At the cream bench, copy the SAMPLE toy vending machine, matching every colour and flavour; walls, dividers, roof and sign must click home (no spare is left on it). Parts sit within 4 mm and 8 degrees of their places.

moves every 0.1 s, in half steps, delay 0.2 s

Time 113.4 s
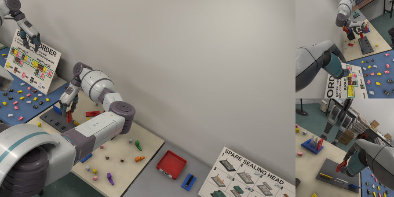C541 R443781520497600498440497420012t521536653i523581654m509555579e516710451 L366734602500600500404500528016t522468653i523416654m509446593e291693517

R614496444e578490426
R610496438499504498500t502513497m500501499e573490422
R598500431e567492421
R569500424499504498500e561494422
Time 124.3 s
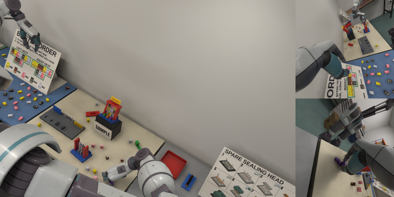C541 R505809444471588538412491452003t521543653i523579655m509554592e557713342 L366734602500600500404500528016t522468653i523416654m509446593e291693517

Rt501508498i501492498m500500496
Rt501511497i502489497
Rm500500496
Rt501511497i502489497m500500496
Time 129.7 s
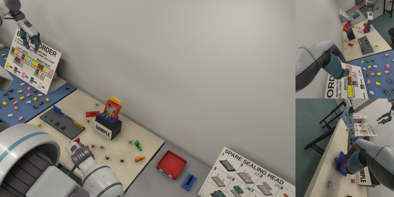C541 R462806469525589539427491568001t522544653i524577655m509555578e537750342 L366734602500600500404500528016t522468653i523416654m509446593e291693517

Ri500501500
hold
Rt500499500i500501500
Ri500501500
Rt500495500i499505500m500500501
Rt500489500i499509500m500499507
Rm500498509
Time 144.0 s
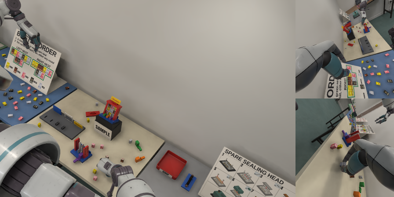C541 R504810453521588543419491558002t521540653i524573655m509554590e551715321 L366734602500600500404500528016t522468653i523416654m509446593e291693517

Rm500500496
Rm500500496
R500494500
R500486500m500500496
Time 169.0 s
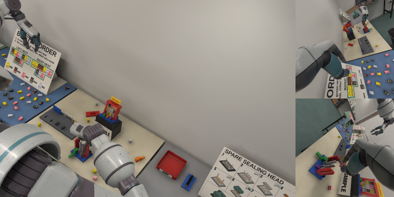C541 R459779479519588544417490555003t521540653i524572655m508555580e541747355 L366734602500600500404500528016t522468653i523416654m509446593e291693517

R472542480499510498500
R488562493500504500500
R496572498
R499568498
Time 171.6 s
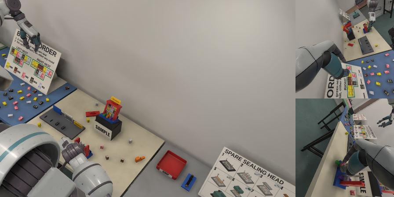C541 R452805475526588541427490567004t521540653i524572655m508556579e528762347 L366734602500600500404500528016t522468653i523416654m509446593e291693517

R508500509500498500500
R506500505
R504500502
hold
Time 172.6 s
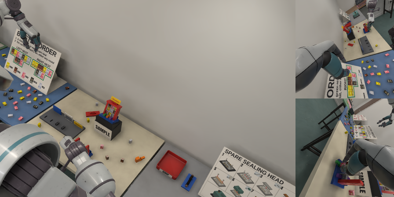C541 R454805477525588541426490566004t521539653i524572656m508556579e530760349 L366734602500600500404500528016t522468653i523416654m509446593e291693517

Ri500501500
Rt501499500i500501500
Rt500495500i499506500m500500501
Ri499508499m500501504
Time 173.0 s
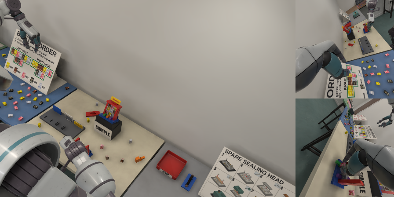C541 R454805477525588541426490566007t521538653i524574656m508556579e530760349 L366734602500600500404500528016t522468653i523416654m509446593e291693517

Rm500499508
Rt501500500i499503500m500498510
Rt501502500
Ri500499500m500500503
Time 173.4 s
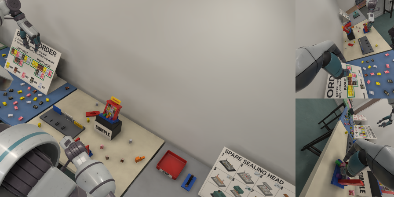C541 R454805477525588541426490566014t521533653i523581655m509555586e530760349 L366734602500600500404500528016t522468653i523416654m509446593e291693517

Rm500500503
Rt500501500
hold
Rm500500502
hold
R495498496
R490496490
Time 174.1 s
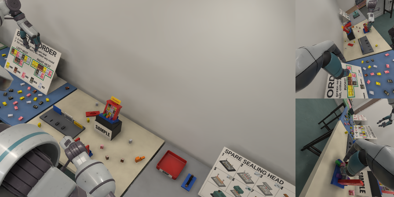C541 R454805477525588541426490566011t522536653i523580655m509554593e530760349 L366734602500600500404500528016t522468653i523416654m509446593e291693517

R487496477
R484498462
R487502453
R495508450
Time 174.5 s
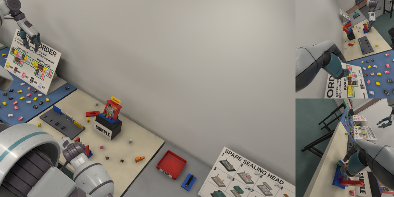C541 R451804472525588541426490566011t522536653i523580655m509554593e529761345 L366735602500600500404500528016t522468653i523416654m509446593e291693517

R503516462
R504520478
R507520496
R510512508
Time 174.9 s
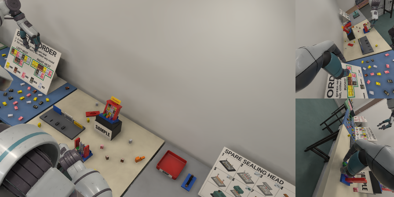C541 R451807464525588541426490566011t522536653i523580655m509554593e529759337 L366734602500600500404500528016t522468653i523416654m509446593e291693517

R510502515
R512498518
R515498519
R515500519
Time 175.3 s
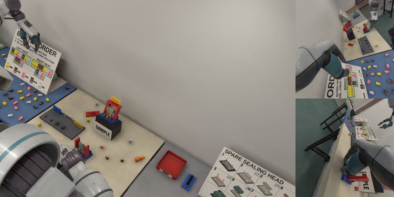C541 R453808467525588541426490566011t522536653i523580655m509554593e530758339 L366734602500600500404500528016t522468653i523416654m509446593e291693517

R513500515
R508500512
R504500507
hold
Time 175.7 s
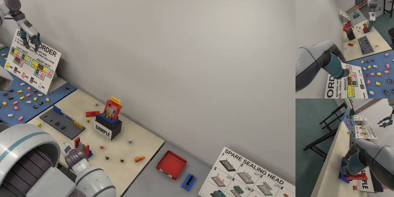C541 R456808470525588541426490566011t522536653i523580655m509554593e531758341 L366734602500600500404500528016t522468653i523416654m509446593e291693517

hold
hold
R498498497t500497500i500504500
R496494493t500493500i499509500
R493482490t500490500i499510500
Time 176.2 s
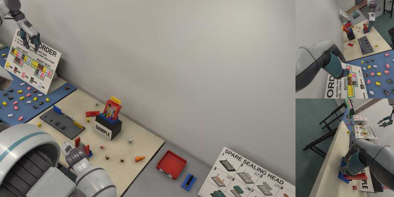C541 R456808470525588541426490566012t522535653i523581655m509554593e531758341 L366734602500600500404500528016t522468653i523416654m509446593e291693517

R494470487500498500500t500491500i499508500
R503456483498492501500i499504500
R518452476495484503500
R537462463489474505500
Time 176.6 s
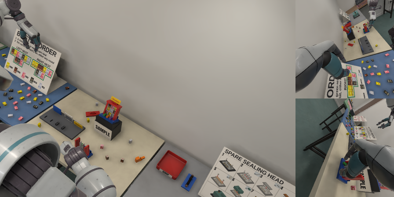C541 R455802467524588541424490565027t521525653i522591655m509554593e533755341 L366734602500600500404500528016t522468653i523416654m509446593e291693517

R551478451486464507500
R561488447486460507500
R561496451485462506500
R561500454483462507500
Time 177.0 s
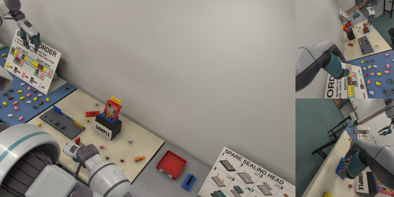C541 R463796458512591539412492546028t521524653i522592655m509554593e549732338 L366734602500600500404500528016t522468653i523416654m509446593e291693517

R562504456482462505500
R575504468481458503500e513462498
R593506483478454503500e507490514
R604504511479454502500
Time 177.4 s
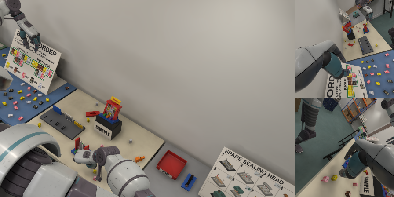C541 R476797448501595530402494520028t521524653i522592655m509554593e555716336 L366734602500600500404500528016t522468653i523416654m509446593e291693517

R612504540481458501500
R616502561482464498500
R618502567483466497500
R618502570484466494500e503512614
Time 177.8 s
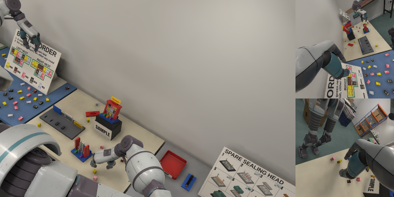C541 R499798454492598517401494490028t521524653i522592655m509554593e556719347 L366734602500600500404500528016t522468653i523416654m509446593e291693517

R618502570486466493500e500504621
R615504567486466490500e494502623
R611506565486466490500e488498622
R594508557489472491500e488486610
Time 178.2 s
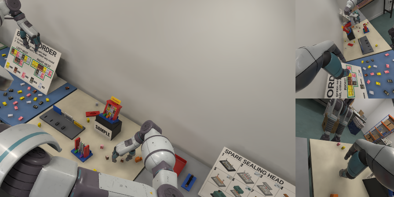C541 R523799467492600506406494466028t521524653i522592655m509554593e556721371 L366734602500600500404500528016t522468653i523416654m509446593e291693517

R574510544492478491500e489486590
R547512526494486492500e490492557
R522514511
R508508504499498496500
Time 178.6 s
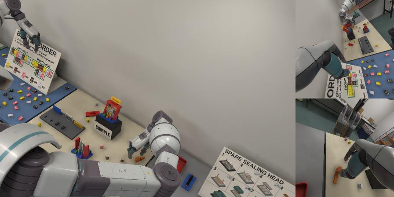C541 R539801476495600499413495452028t521524653i522592655m509554593e553719389 L366735602500600500404500528016t522468653i523416654m509446593e291693517

hold
hold
hold
hold
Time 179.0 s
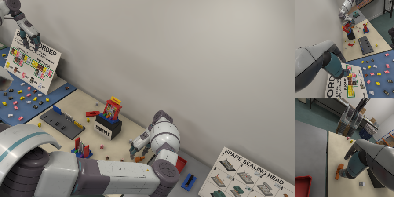C541 R540802477497600498413496451028t521524653i522592655m509554593e553719390 L366734602500600500404500528016t522468653i523416654m509446593e291693517

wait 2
R501504502t500505500i500497500
R503508501t500507500i501494500
R503516501
R500522500t500505500i501494500
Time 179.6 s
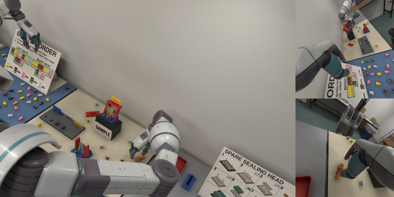C541 R540803477497600499413497451025t522526653i522590655m509554593e553719390 L366734602500600500404500528016t522468653i523416654m509446593e291693517

R500524500t500504500i501495500
R500520500t500504500i500495500
R500512500t500504500i500495500
Rt500505500i500495500
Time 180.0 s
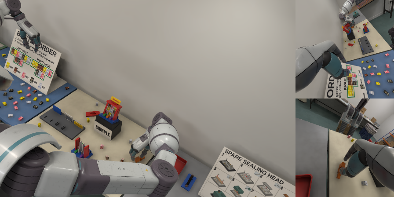C541 R540807477497600498413496451015t522533653i523583655m509554593e551722391 L366734602500600500404500528016t522468653i523416654m509446593e291693517

Rt500505500i501495500
Rt500505500i501495500
Rt500501499i500498499
Rt500505498i500495498m500500498
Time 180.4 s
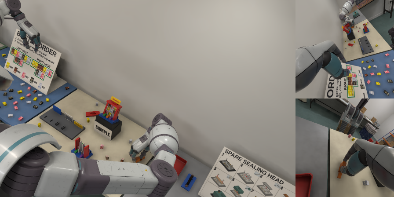C541 R540808477497600499413497451008t522537654i524578655m509554593e551722391 L366734602500600500404500528016t522468653i523416654m509446593e291693517

Rt500508497i501492497m500499496
Rt500510498i501491498
Rt501509498m500500496
Rm500500496
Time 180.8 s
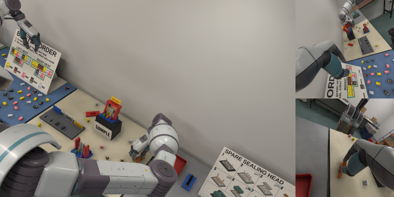C541 R540808477497600498413497451007t521538653i524577654m509554591e551722391 L366734602500600500404500528016t522468653i523416654m509446593e291693517

Rm500500496
Rm500500496
hold
Rm500500496
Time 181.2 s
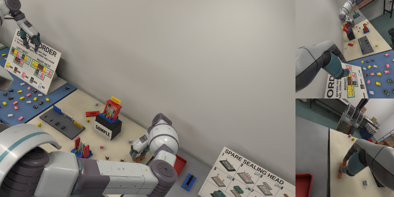C541 R540808477497600499413497451006t522538653i524577655m509554586e551722391 L366734602500600500404500528016t522468653i523416654m509446593e291693517

hold
Rm500500496
R500496500
R500486500m500501498
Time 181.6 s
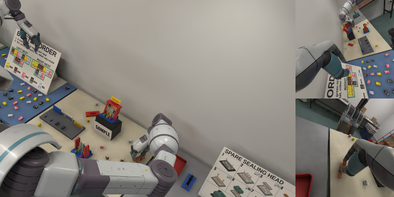C541 R540808477497600499413497451006t522538653i524577655m509554582e551722391 L366734602500600500404500528016t522468653i523416654m509446593e291693517

R500468500
R498452501500502500500
R489444505500510500500
R477444509500520500500e512478482
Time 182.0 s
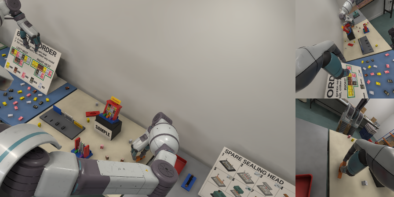C541 R540804477497600499413497451007t522538653i524577655m509555579e553720390 L366734602500600500404500528016t522468653i523416654m509446593e291693517

R458460516500538500500e511488473
R441480523499554503500e508500466
R425502524499566503500
R424510527501570502500
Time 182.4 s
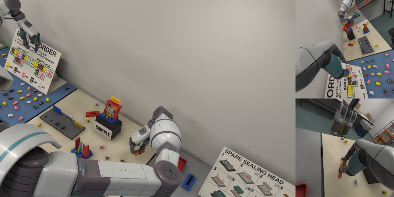C541 R534793480498600499405498470007t522538653i524577655m509555579e555717385 L366734602500600500404500528016t522468653i523416654m509446593e291693517

R430520526504562502500
R445532518504550502500
R465542512504532502500
R483544507504518502500e495516489
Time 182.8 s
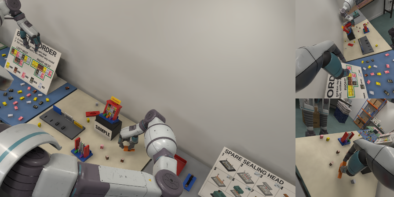C541 R519796485497600499401497515007t522538653i524577655m509555579e555721377 L366734602500600500404500528016t522468653i523416654m509446593e291693517

R492536503
R498524501
R500512500500500500500
R499506498
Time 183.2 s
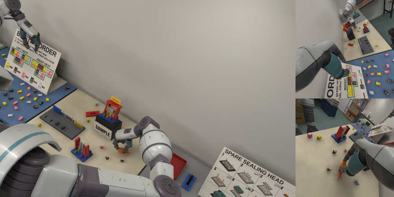C541 R515804486496600501404496527007t522538653i524577655m509555579e554724376 L366734602500600500404500528016t522468653i523416654m509446593e291693517

hold
hold
hold
hold
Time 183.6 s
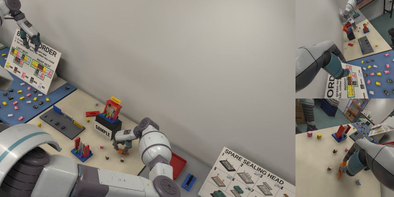C541 R515805486497600501404496527007t522538653i524577655m509555579e554724376 L366734602500600500404500528016t522468653i523416654m509446593e291693517

hold
R501500502501500502500
R501504502502500506500
R500508500502500506500
R502512499501500504500
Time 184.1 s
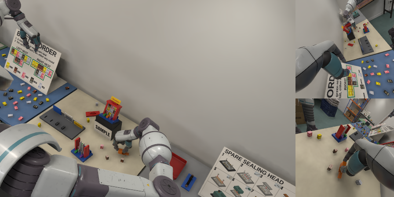C541 R515805486495600501404494527007t522538653i524577655m509555579e553725375 L366734602500600500404500528016t522468653i523416654m509446593e291693517

R500510500
R500508500501500502500
hold
hold
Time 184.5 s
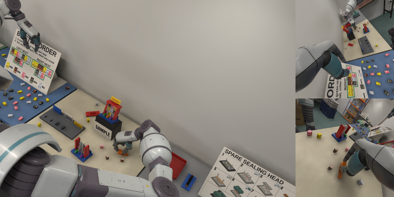C541 R515808486492600502404492526007t522538653i524577655m509555579e553727375 L366734602500600500404500528016t522468653i523416654m509446593e291693517

hold
Rt501504499i500496499 L508504487500496500500t500504500i500496500
Rt500501500i500499500 L519512470502492499500
Rt500499500i500501500 L532520447503486498500t500504500
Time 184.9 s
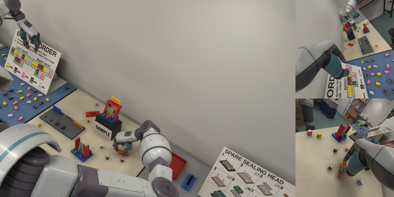C541 R515808486492600502404492526007t522538653i523577655m509555579e553727375 L367735601500600500404500527017t522468653i523415654m509446593e291693516

L543526425505480497500
Rt500499500i500501500 L557532406508474497500i499499500
Rt500499500i500501500 L564538394509472496500
Rt500495500i499505500m500500501 L568540391508470494500
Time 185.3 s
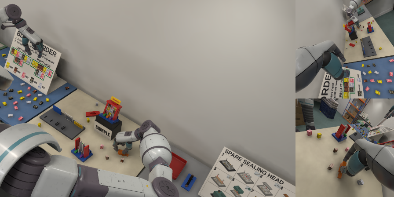C541 R515808486492600502404492526010t521537653i523579655m509555579e553727375 L376740587500600504401499514023t521472653i523412655m509446593e279692508

R500498500t500492500i499508500m500498504 L568540391508470494500
R502486499t500494500m500499509 L568538391507470496500
R508470497500502500500m500501509 L567538392507472496500e480486482
R520444491499506498500m500501508 L568538391509472496500
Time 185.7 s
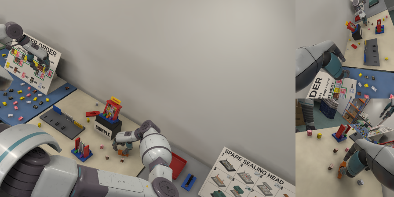C541 R515807486492600502404492526019t521530653i522586655m509553583e553726375 L390748565499599510400500492023t521472653i522412655m509446593e270689500

R536424483499510498500m500501505 L568538391511472498500
R557410473499516498500e526446449 L570540390509472499500
R570406467499520498500m500500502e524440440 L570540390509470499500
R579400466499522498500e522440437 L572536393510470500500
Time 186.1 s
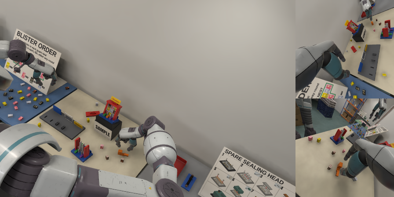C541 R523792483494600502406493533021t521529653i522587655m509554592e557718368 L404756543497599516404502471023t521472653i522412655m509446593e271692501

R580400465499524498500e518444437 L572536396510470500500
R581404462499524498500e513446441 L576540402508470502500
R582400464499522498500 L584536414509470503500
R582400464498522497500 L597536429511470505500e660592561
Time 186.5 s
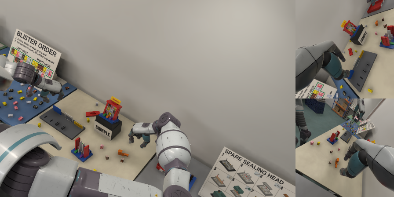C541 R539771475496600503413495549021t521529653i522587655m509554593e561706354 L420765522493598521413504451023t521472653i522412655m509446593e286709509

R579406463496524498500 L605542441509470506500e688552573
R579404466497522499500 L612538455509470506500e700522570
R576410466497522499500 L613538464510472508500e701522550
R570418467498520497500 L613536467510472508500e696538522
